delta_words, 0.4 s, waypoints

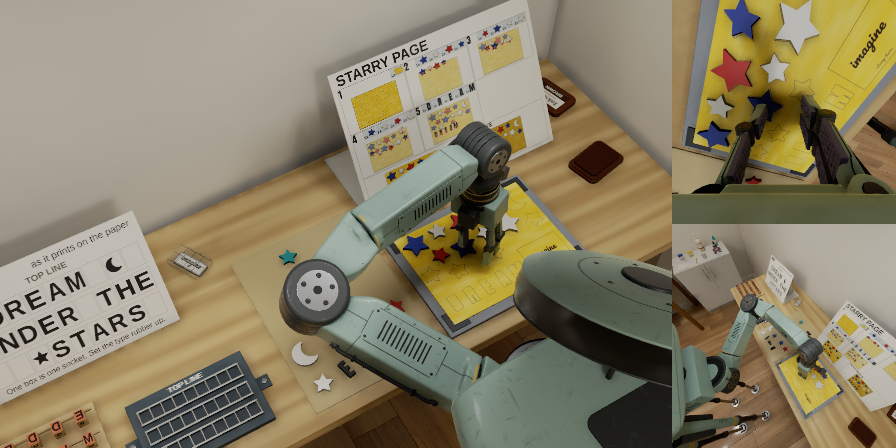R 196 1255 878, 5 100 -4, 81 -7 -58, 42. Base. Camera 2147, -4 80 60, 100 5 0

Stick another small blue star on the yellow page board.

R left 117 up 26 near 81 tipaway 2 ccw 5 tipleft 3 B500500500
